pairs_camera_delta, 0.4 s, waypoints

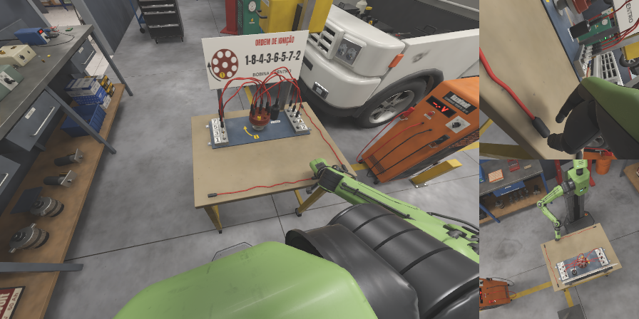R 369 69 744, 49 41 77, -19 -81 55, 11, tips 15 28 125, 15 65 125, 6 44 74, -10 40 66. Base. Head -18 56. Camera 700, 0 -56 -83

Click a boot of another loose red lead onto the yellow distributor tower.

position x=-10 y=+15 z=+20 rotation rx=+0.0 ry=-2.5 rz=+1.7 grip=+2 thumb thumb_x=+0 thumb_y=-1 thumb_z=+0 index index_x=+0 index_y=+2 index_z=+0 middle middle_x=+0 middle_y=+0 middle_z=+0 ring ring_x=+0 ring_y=+0 ring_z=+1 | base forward=+0 left=+0 turn_left=+0.0
